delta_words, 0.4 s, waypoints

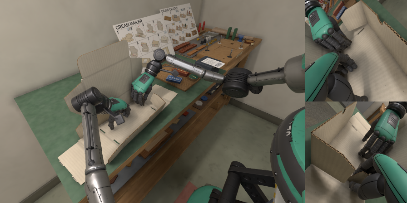R -55 459 530, -14 99 4, -64 -6 -77, 0, tips 17 41 123, 20 55 125, 4 52 126, -12 52 121, -26 50 109. L -140 460 414, -14 99 9, -55 0 -84, 67, tips 14 -7 124, 19 -89 125, 4 -88 125, -12 -89 121, -28 -91 109. Base. Camera 477, -1 65 76, 100 1 0

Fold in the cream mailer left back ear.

R left 3 down 24 away 2 tipright 1t499508497i500494498m500497499r500500500l499500501 L left 18 up 35 near 33 tipnear 3 ccw 12 tipright 5 open 4t501502500i502499501m500498500r500498500l500498500 B500500500
